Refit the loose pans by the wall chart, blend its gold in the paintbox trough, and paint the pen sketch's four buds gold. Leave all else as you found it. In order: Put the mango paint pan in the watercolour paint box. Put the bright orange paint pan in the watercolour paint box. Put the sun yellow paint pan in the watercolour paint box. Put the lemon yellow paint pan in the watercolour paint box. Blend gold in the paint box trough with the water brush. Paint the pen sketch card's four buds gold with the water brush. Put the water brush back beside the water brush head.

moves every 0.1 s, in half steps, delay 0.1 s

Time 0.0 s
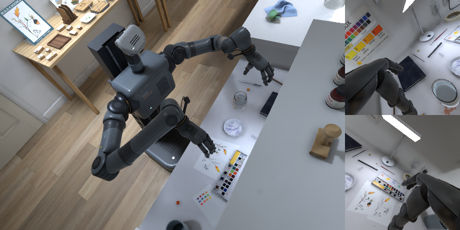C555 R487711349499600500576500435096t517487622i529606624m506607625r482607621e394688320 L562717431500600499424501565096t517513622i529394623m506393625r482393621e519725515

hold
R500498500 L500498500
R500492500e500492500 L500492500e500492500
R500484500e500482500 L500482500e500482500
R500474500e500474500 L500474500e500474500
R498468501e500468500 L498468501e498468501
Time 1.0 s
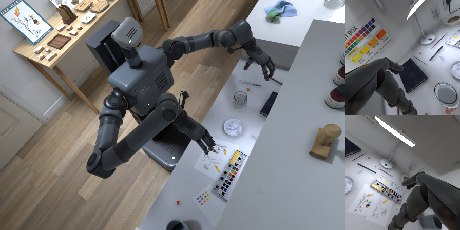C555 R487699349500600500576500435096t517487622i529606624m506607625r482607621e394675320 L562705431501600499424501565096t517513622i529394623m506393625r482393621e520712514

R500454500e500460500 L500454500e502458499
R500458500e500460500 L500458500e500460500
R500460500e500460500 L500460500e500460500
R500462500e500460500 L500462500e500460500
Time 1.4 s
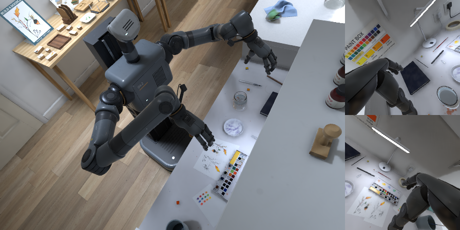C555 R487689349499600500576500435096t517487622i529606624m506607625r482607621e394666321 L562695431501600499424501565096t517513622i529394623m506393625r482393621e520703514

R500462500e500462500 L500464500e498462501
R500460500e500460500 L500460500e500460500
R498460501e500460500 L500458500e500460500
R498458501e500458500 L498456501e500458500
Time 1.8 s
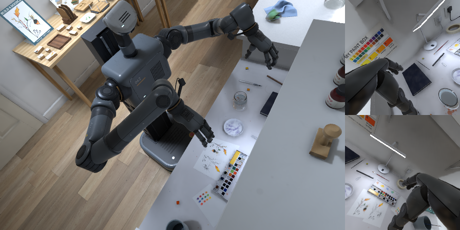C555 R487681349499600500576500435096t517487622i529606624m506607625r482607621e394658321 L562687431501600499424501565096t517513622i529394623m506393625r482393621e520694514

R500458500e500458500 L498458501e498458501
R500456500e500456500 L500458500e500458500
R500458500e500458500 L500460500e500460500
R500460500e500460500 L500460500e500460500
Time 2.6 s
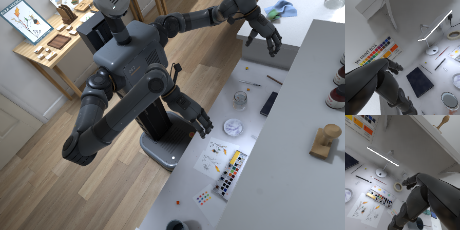C555 R487663349499600500576500435096t517487622i529606624m506607625r482607621e394639321 L562668431501600499424501565096t517513622i529394623m506393625r482393621e520676514

R500462500e498462501 L500462500e500462500
R500464500e500464500 L500464500e498464501
R500460500e500460500 L500460500e500460500
R500458500e500460500 L498458501e500458500
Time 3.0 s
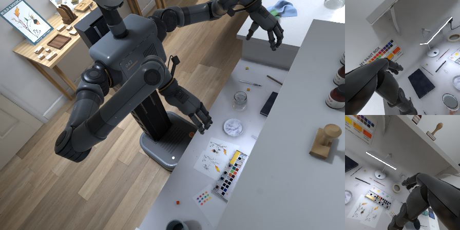C555 R487654349499600500576500435096t517487622i529606624m506607625r482607621e394631321 L562660431500600499424501565096t517513622i529394623m506393625r482393621e520668514

R500460500e500460500 L498460501e500460500
R498460501e500460500 L500460500e500460500
R498460501e498460501 L500462500e500460500
R500462500e500462500 L500462500e500462500
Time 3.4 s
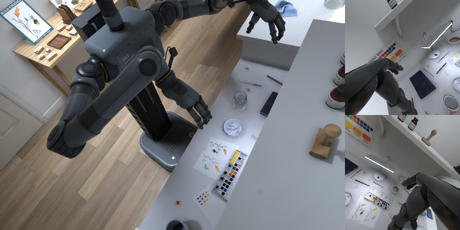C555 R487646349499600500576500435096t517487622i529606624m506607625r482607621e394622321 L562651431501600499424501565096t517513622i529394623m506393625r482393621e520659514

R500462500e500464500 L500462500e500462500
R500464500e500464500 L500462500e499464498
R500466500e497462499 L500466500e498464501
R500472500e497464499 L499472498e495466503
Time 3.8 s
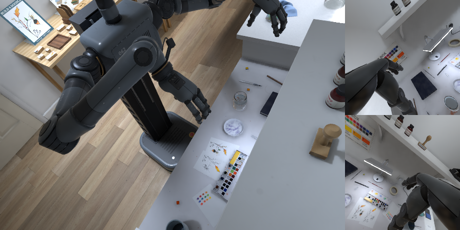C555 R487638349499600500576500435096t517487622i529606624m506607625r482607621e394614320 L562643431500600499424501565096t517513622i529394623m506393625r482393621e520651514

R500480500e497474499 L498480501e496474502
R500488500 L498488501e498486501
L500494500
hold
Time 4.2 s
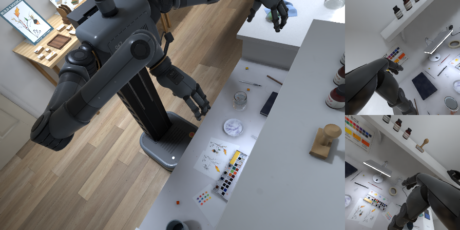C555 R487634349499600500576500435096t517487622i529606623m506607625r482607621e394610320 L562640431501600499424501565096t517513622i529394623m506393625r482393621e519648515

hold
hold
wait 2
Lm500510501r500504501
Lm500534493r502523499
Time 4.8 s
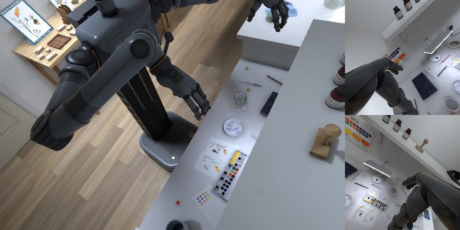C555 R487634349499600500576500435096t517487622i529606623m506607625r482607621e394610320 L562640431501600499424501565096t517513622i529394623m506393625r482393621e519648515

Li500501500m500555472r505557482
Lm500551457r505561457
Lm500530461r503542451
Lm500510478
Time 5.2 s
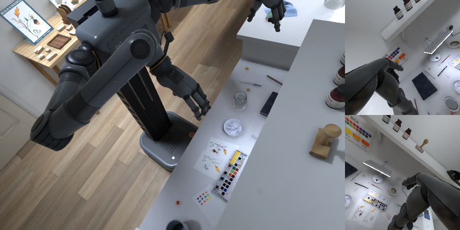C555 R487634349499600500576500435096t517487622i529606623m506607625r482607621e394610320 L562640431501600499424501565073t517513622i529395624m506451592r487455594e519648515

Lr500502486
L500500500m500500495r500501494
L498506501t500496501i499509501m500500496r500499495
L498528505500496500500t500491502i499514502
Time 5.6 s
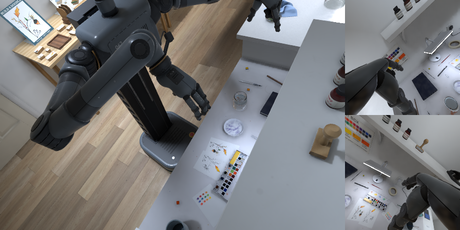C555 R487634349499600500576500435096t517487622i529606624m506607625r482607621e394610320 L562640431501600499424501565071t517513622i529395624m506456577r487461570e519648515

L498554508500492500500t500489502i499516498
L495580512500490500500t500488501i499513492
L493598517500486500500t500489496i499512487
L493606517500484500500t500490492i499511487
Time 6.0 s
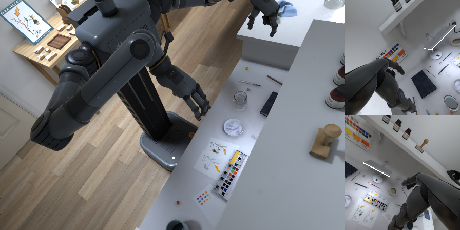C555 R487634349499600500576501435096t517487622i529606623m506607625r482607621e394610320 L561653433501600500420501560048t517500624i527415620m506456575r487460567e511656520

L493608517500486500500t500490487i499510492
L493608517500486500500t500489487i499510496
L493606517500486500500t500489491i499509499
L493606517500486500500t500489495i500506499
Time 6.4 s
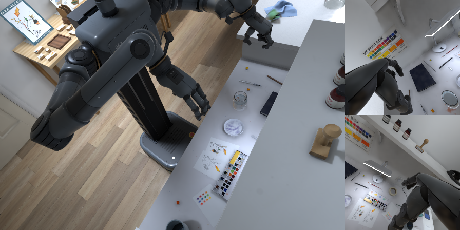C555 R487634349499600500576501435096t517487622i529606624m506607625r482607621e394610320 L560677437500600500414501551027t517486611i526428609m506456575r487460567e499664526

L493606517500484500500t500491498
L493608517500484500500t500496499i500501500
L493608517500486500500t500499500
L493608517500486500500t500499500
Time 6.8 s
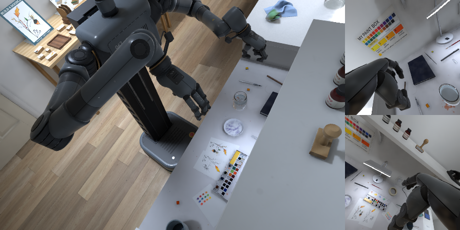C555 R487634349499600500576500435096t517487622i529606624m506607625r482607621e394610320 L559700441500600500409500541016t517476607i526433609m506456575r487460567e489670528

L493608517500484500500t500501500i500501500
L495606516500484500500t500497499i499504498m500500498r500500499e462526493
L495606516500486500500t500499500i500501500m500500499r500500501e465524490
L494608519499486498500i500499500m500500501r500500501e465528485
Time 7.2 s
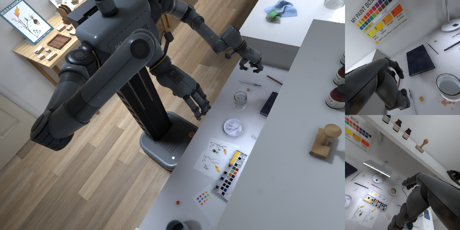C555 R487634349499600500576500435096t517487622i529606623m506607625r482607621e394610320 L557723444500600500405500530014t517476607i526435608m506456574r487460566e481676526

L494608519499484498500m500500501e463530479
L493606517500484500500e468530474
L496596514500486500500r500500499
L497576511t500499500
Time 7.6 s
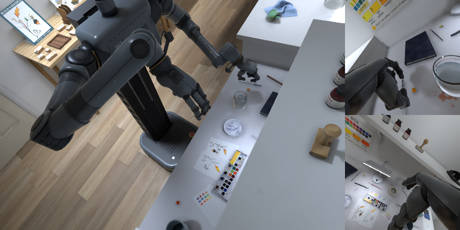C555 R487634349500600500576500435096t517487622i529606623m506607625r482607621e394610320 L556747448499600500402499520014t517475608i526433609m506456575r487460567e474682520

L498550508499496498500
L497524504
L498506501500498500500
hold
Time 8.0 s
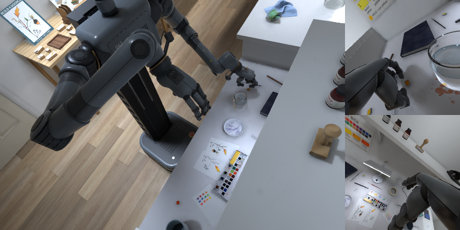C555 R487634349499600500576500435096t517487622i529606624m506607625r482607621e394610320 L556756449500600500401500517013t517474608i526433609m506456575r487460566e472684518

hold
hold
L511510496
L519522494
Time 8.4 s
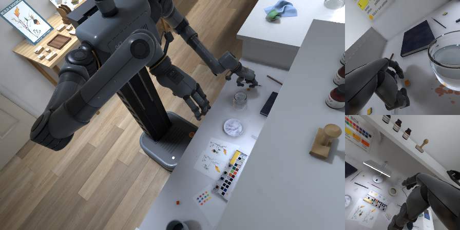C555 R487634349499600500576500435096t517487622i529606624m506607625r482607621e394610320 L556757449500600500401500516013t517474608i526433609m506456575r487460566e473684517

L519524494
L515520494
L507518496
L502516499
